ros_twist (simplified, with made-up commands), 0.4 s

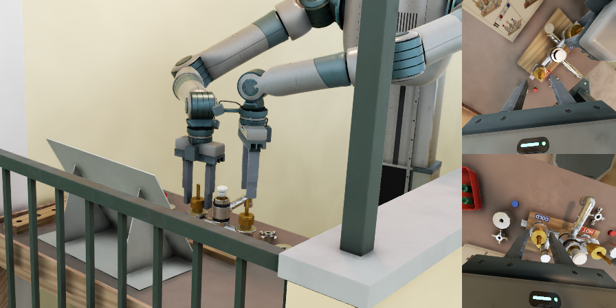R 552 -345 88, 0 0 -100, 5 100 0, 54. L 583 -180 165, 0 0 -100, -78 -62 0, 60. Base. Camera 2038 575 701, -84 -47 -26, -50 87 4

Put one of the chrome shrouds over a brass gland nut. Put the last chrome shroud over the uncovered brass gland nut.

right_twist: {linear: {x: 0.002, y: 0.000, z: 0.000}, angular: {x: -0.02, y: 0.00, z: 2.10}}
right_gripper: {position: 0.054}
left_twist: {linear: {x: 0.025, y: 0.142, z: -0.056}, angular: {x: 0.00, y: 0.01, z: 0.67}}
left_gripper: {position: 0.069}
cmd_vel: {linear: {x: 0.000, y: 0.000}, angular: {z: 0.000}}
